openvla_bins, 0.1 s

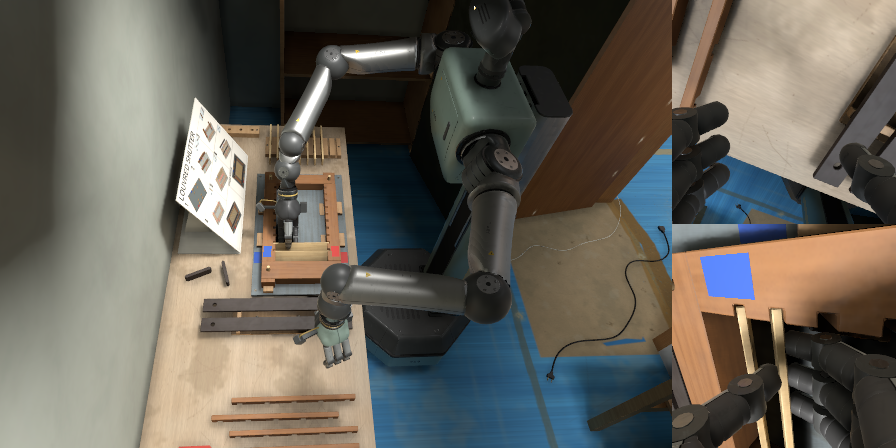R -148 58 1492, -2 94 35, -10 -35 93, 0, tips 0 -10 143, 23 8 146, 0 8 146, -23 8 146. L -21 301 1211, -8 58 81, -42 -76 50, 72, tips 0 46 145, 23 -44 147, 0 -44 146, -23 -44 147. Base. Camera 1289, 9 -59 -81

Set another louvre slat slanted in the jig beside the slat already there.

128 129 128 128 128 128 0 128 128 128 128 128 128 128 128 128 128 128 128 128 128 128 128 128 128 146 128 128 128 128 128 128 128 128 128 128 128 128 128 128 128
